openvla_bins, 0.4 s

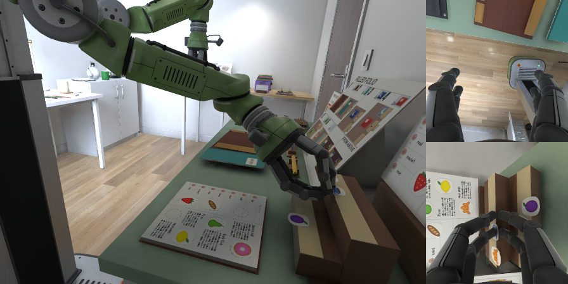R 187 77 394, 60 72 -35, -60 69 41, 1, tips 18 -7 147, 18 10 146, -18 10 147, -18 -8 147. L -59 -248 870, -5 94 33, -15 32 -94, 126, tips 18 74 147, 18 -74 147, -18 -74 147, -18 74 147. Base. Camera 284, 5 -94 -33

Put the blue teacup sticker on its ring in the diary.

129 122 125 128 128 128 0 128 131 127 128 124 127 128 125 127 128 132 126 128 128 128 128 128 128 255 128 128 128 128 128 128 128 128 128 128 128 128 128 128 128
